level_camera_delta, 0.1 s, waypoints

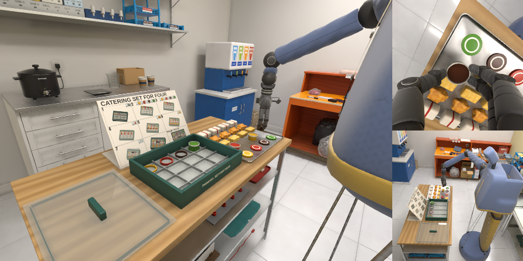R 403 393 1123, -1 100 0, -23 0 -97, 46, tips 0 -35 176, 15 33 178, -15 33 178. Base. Camera 471, 1 37 93, 100 -3 0

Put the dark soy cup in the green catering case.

R465455477500498499485t500508498i500493499m500493499 B500500500
